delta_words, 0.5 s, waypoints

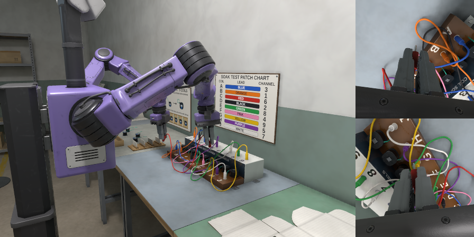R 127 294 976, 11 99 3, -99 11 -13, 10. L -78 326 1182, 9 99 8, 62 -12 78, 10. Base. Camera 462, 0 20 98, 100 1 0

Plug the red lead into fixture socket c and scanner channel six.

R right 74 up 6 away 115 tipaway 26 cw 8 tipleft 5 close 9 L right 95 down 16 away 8 tipnear 18 ccw 8 tipright 20 close 10
